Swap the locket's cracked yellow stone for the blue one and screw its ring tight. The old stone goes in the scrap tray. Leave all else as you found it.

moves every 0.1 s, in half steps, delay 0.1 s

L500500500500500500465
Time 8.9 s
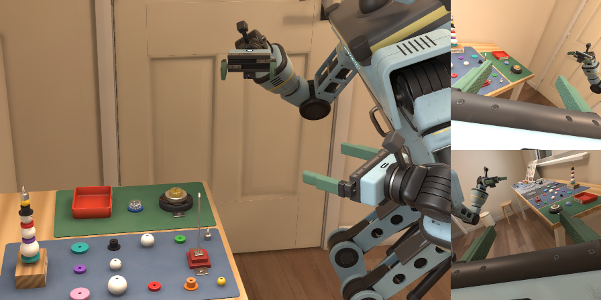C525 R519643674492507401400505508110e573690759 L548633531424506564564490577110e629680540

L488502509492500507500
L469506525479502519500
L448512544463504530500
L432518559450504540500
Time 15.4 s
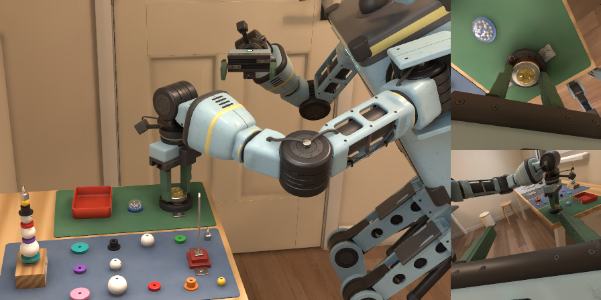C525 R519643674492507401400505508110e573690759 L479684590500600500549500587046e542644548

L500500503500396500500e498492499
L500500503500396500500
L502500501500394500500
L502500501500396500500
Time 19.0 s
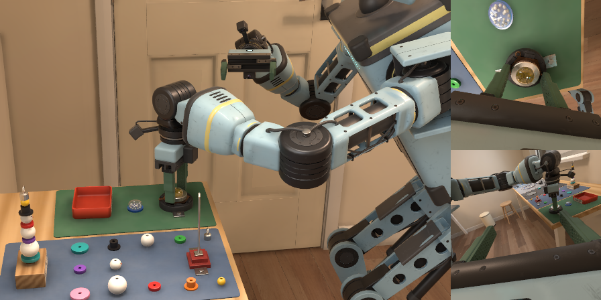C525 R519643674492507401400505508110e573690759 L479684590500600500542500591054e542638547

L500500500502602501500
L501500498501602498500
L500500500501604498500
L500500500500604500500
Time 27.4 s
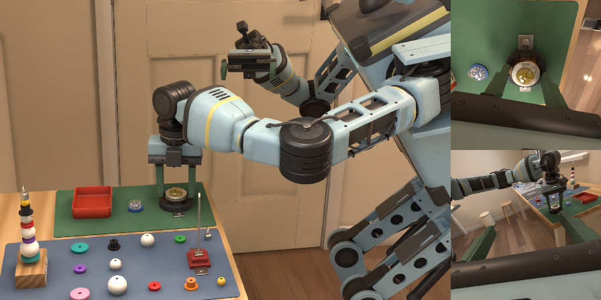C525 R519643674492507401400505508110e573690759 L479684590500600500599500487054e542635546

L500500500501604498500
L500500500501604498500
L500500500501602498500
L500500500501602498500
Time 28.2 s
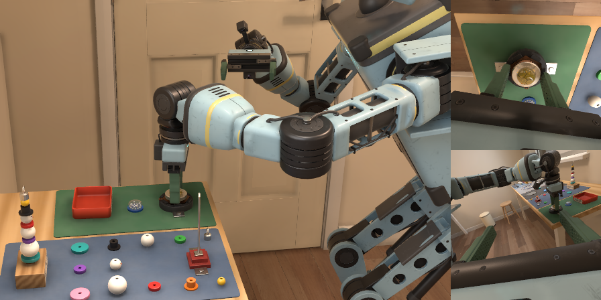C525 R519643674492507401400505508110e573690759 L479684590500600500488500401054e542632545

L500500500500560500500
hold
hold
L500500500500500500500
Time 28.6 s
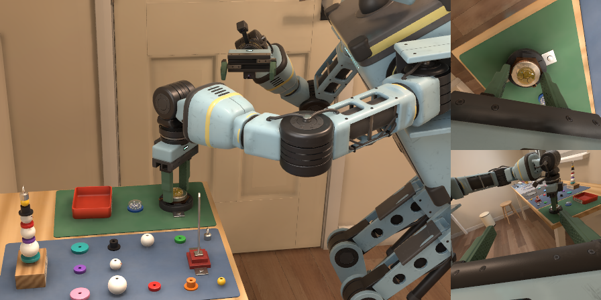C525 R519643674492507401400505508110e573690759 L479684590500600500453500412054e542631545

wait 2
L500500500500500500460
L500500500500500500460
L500500500500500500460
L500500500500500500490
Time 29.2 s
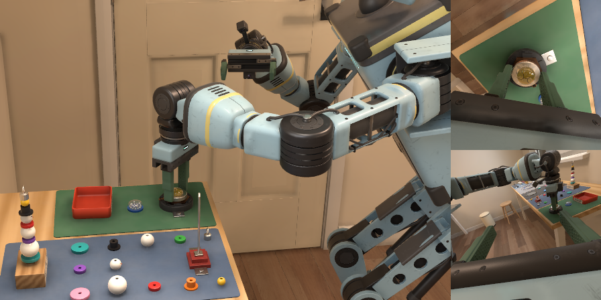C525 R519643674492507401400505508110e573690759 L479684590500600500453500412046e542631545

L500500500500492500490
L500500500500456500490
L500500500500418500500
L500500500499400502500
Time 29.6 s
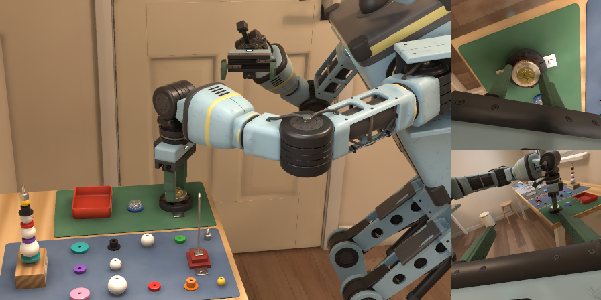C525 R519643674492507401400505508110e573690759 L479684590500600500474500403046e542632545

L500500500499398502500
L500500500500398500500
L500500500500396500500
L500500500499396502500
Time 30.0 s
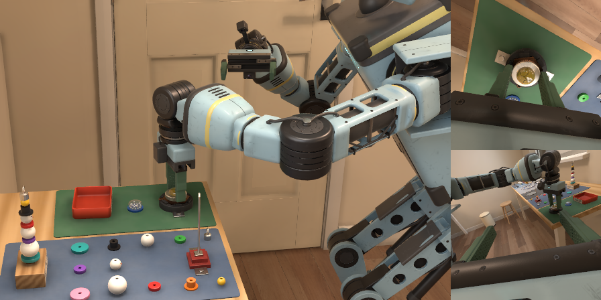C525 R519643674492507401400505508110e573690759 L479683590500600500549500413046e542633545

L500500500499396502500
L500500500500396500500
L500500500500396500500
L500500500500398500500e500500500
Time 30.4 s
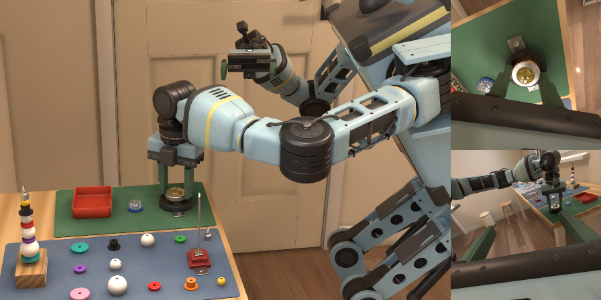C525 R519643674492507401400505508110e573690759 L479683590500600500596500472046e542635546

L500500500499398502500
L500500500499396502500
L500500500500396500500
L500500500500396500500
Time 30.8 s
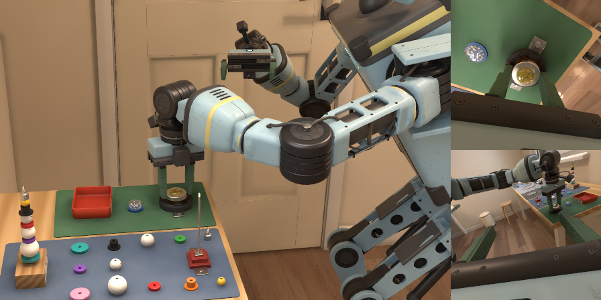C525 R519643674492507401400505508110e573690759 L479683590499600500588501547046e542635546

L500500500500396500500
L500502500500398500500
L500502500500398500500
L502502501500396500500
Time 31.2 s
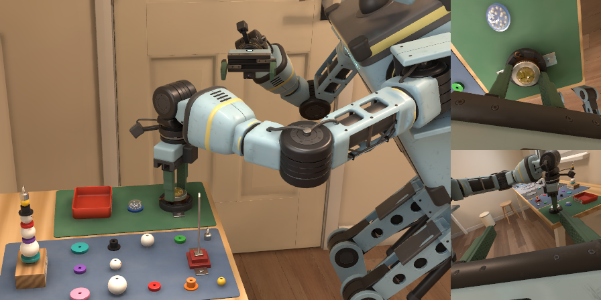C525 R519643674492507401400505508110e573690759 L479683590500600500530500595046e542637546

L502500501500396500500
L502500501498396499500
L502500501498396499500e498500503
L502500501499398502500
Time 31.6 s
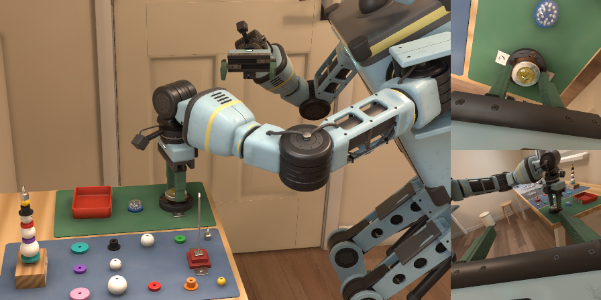C525 R518644674492507401400505508110e573690759 L479683590500600500454500589046e542639547

L502500501499398502500
L502500501500396500500
L502500501500396500500
L502500501500396500500
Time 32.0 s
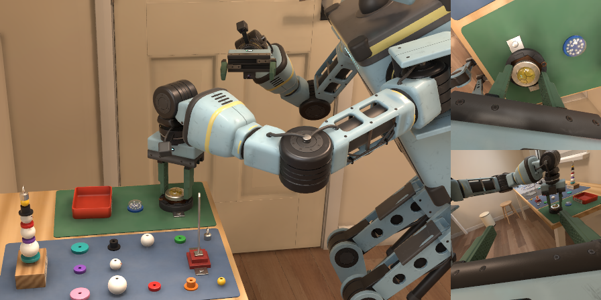C525 R519644674492507401400505508110e573690759 L479683590499600500405500531046e542640547

L502500501500396500500
L502500501500398500500
L502500501500404500500
L502500501501440498500
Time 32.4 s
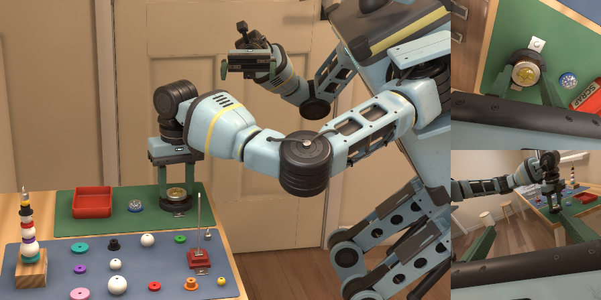C525 R519643674492507401400505508110e573690759 L479683590499600499414499449046e542644548

L502500501501478498500
hold
hold
L502502501500502500510
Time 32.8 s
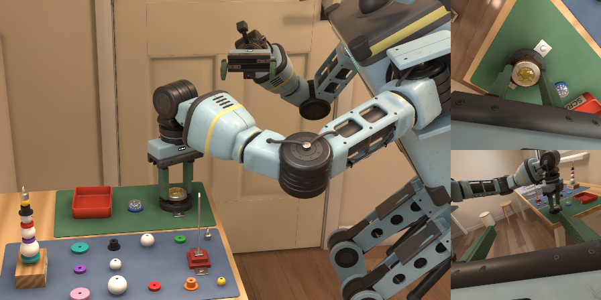C525 R519643674492507401400505508110e573690759 L479683590500600500420500440046e542644549

L502502501500502500508
L500500500
hold
L498500499500506500500
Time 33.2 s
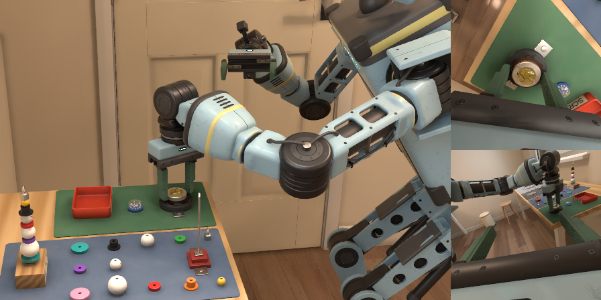C525 R519643674492507401400505508110e573690759 L480683590500600500419500441054e542644549

L500500500501540498500
L500500500501578498500
L500498500500596500500
L500500500500598500500
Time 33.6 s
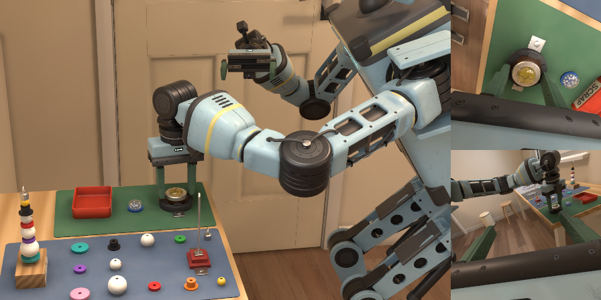C525 R519643674492507401400505508110e573690759 L479684590500600500403500476054e542643548

L500500500500600500500
L498500499501600498500
L498500499501598498500
L500500500500598500500
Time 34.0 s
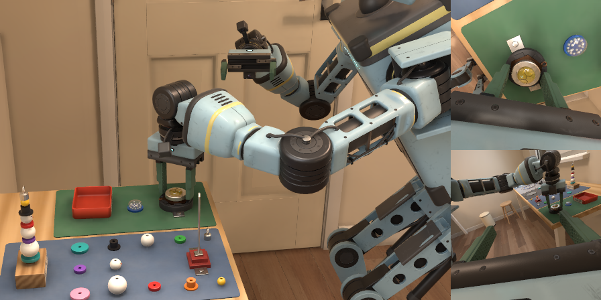C525 R519643674492507401400505508110e573690759 L479683590500600500413500549054e542641548

L501500498500598500500
L500500500501598498500
L500500500501600498500
L499500502500600500500
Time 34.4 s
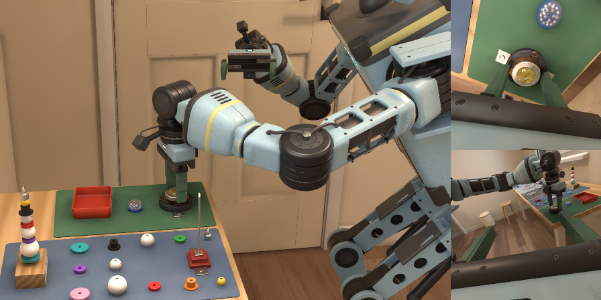C525 R519643674492507401400505508110e573690759 L479684590500600500468500595054e542639547

L500498500500598500500
L500500500501592498500
L500500500501558498500
L500500500
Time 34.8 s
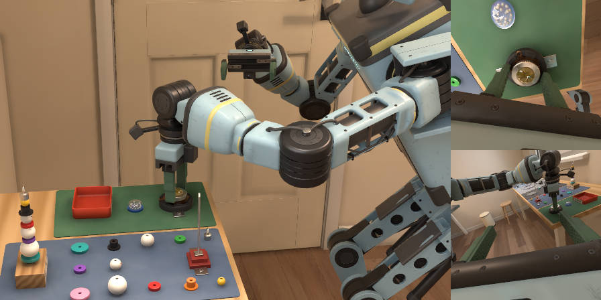C525 R519643674492507401400505508110e573690759 L479683590500600500538500592054e542637547

hold
hold
L500500500500500500460
L500500500500500500460
L500500500500500500460
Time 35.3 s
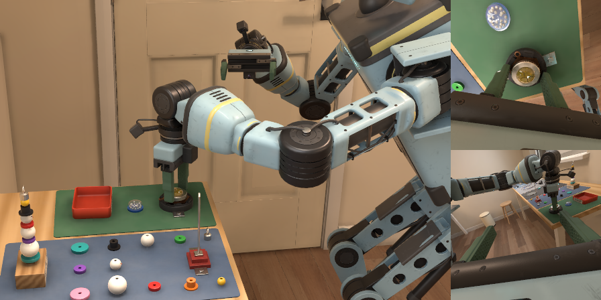C525 R519643674492507401400505508110e573690759 L479683590500600500539500592052e542637547

L500500500502500501490
L500500500500476500490
L500500500499434502490
L500500500499404502500e500502500
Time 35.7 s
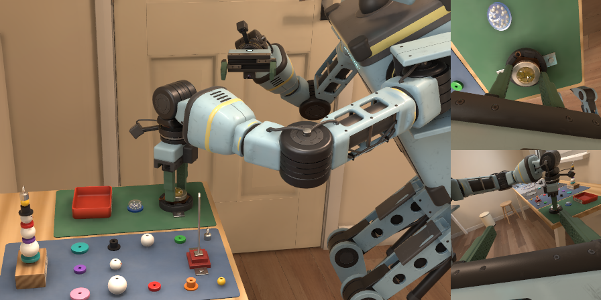C525 R519643674492507401400505508110e573690759 L479683590500600500533500595046e542638546

L500500500499394502500
L500500500500392500500
L500500500500392500500
L500500500499394502500
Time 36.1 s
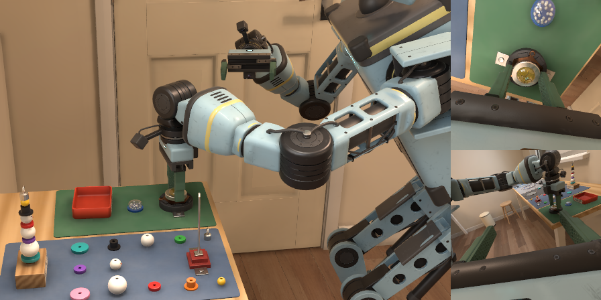C525 R519643674492507401400505508110e573690759 L479683590500600500459500591046e542639547

L500500500499394502500
L500500500500394500500
L500500500500392500500
L500500500498392499500
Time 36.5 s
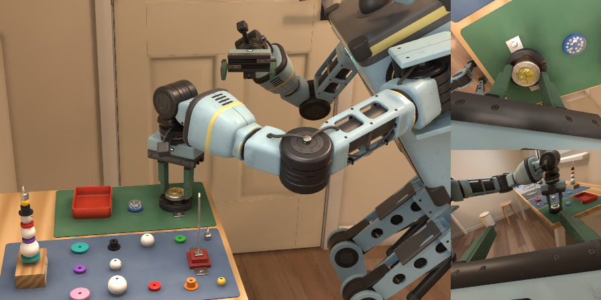C525 R519643674492507401400505508110e573690759 L479683590500600500406499534046e542641547

L500500500498394499500
L502500501500418500500
L500500500500460500500
L500500500
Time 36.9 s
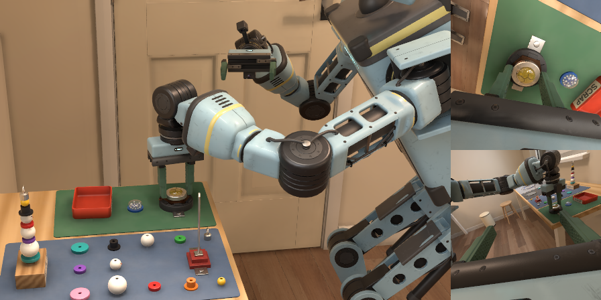C525 R519643674492507401400505508110e573690759 L479683590500600500408500462046e542644548

hold
hold
L500488500e500488497
L496472502
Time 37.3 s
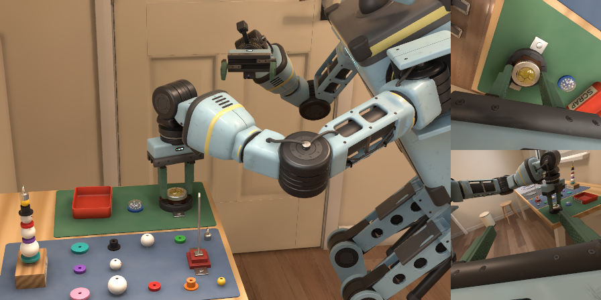C525 R519643674492507401400505508110e573690759 L479683590500600500409500458046e542644549

L483460512499498502500
L468462526
L448480544500496500500
L435508554
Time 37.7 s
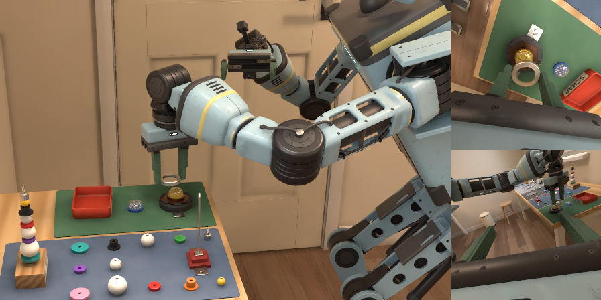C525 R519643674492507401400505508110e574690759 L474675594500600500410500457046e538639552

L444534546499498502500
L461548529499498502500
L480546513
L495538504
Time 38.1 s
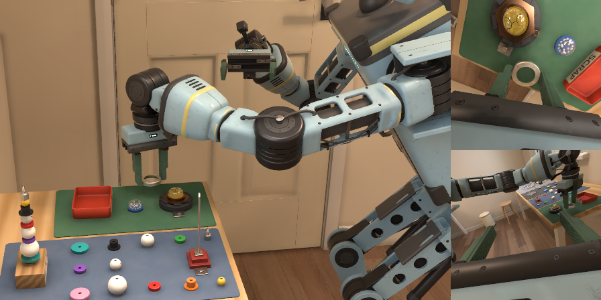C525 R519644674492507401400505508110e574690759 L464684603500600500411500455046e531639567

L500528500
L500520500
L500510500
hold
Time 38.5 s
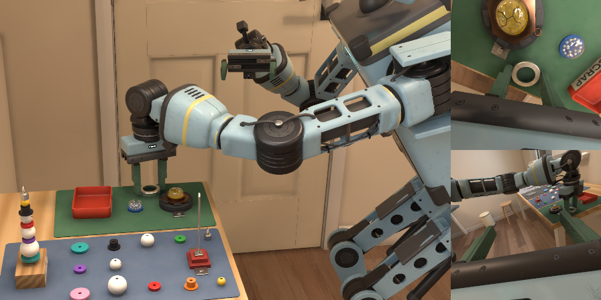C525 R519643674492507401400505508110e574690759 L464688603500600500411500455046e531641568

hold
hold
L500500500500500500512
hold
hold
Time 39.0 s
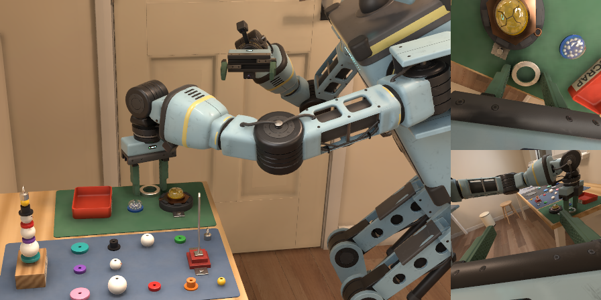C525 R519643674492507401400505508110e574690759 L464688603500600500411500455058e532642567

hold
L500490500502504501500
L498472499500512503500
L498456499498528509500
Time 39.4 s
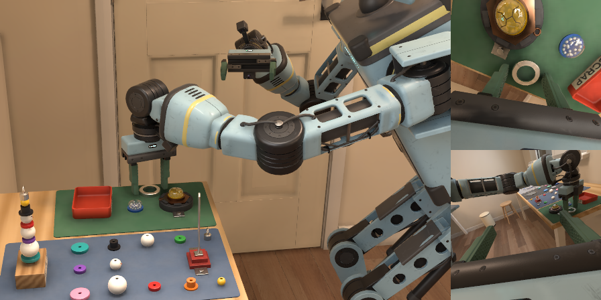C525 R519644674492507401400505508110e574690759 L464687603499600500410500457058e532641567

L498452499496552515500
L503458492494566518486
L511466488492572521500
L518476483489572522500
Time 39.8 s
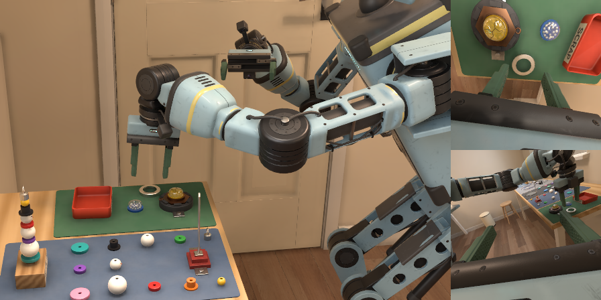C525 R519643674492506401400505508110e574690759 L464677602487599499401487496050e533638561

L521486481486570519500
L524492481482570517500
L524494481480570517500
L525496479479568519500
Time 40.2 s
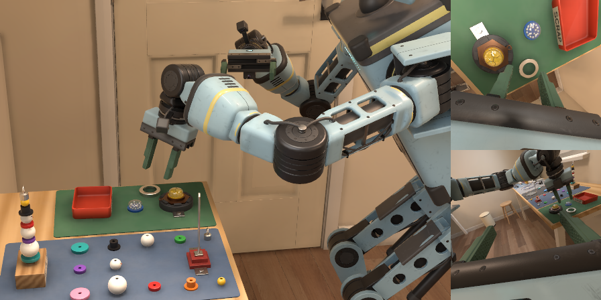C525 R519643674492506401400505508110e574690759 L469674598471596498416476549044e540637550

L525496479476568519500
L525494479471566519500
L528496479469564519500
L525504479469562519500e542488457
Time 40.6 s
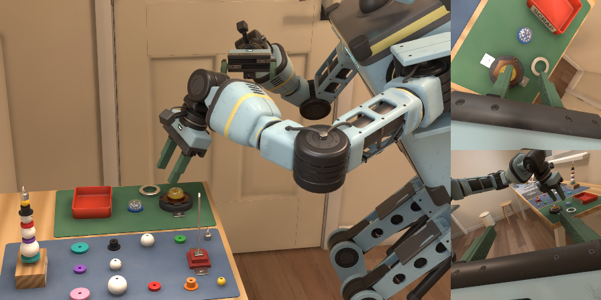C525 R519643674492506401400505508110e574690759 L475673593456590498455480587044e548636539

L520516483468556516500
L513522490473544513500
L505528496484528508500
L500528500492514504500
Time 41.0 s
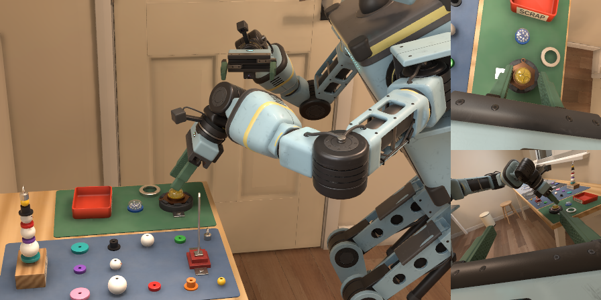C525 R519643674492507401400505508110e573690759 L478676590445584498492498600044e555635532

L500526500496506502500
L500518500
L498510499
hold
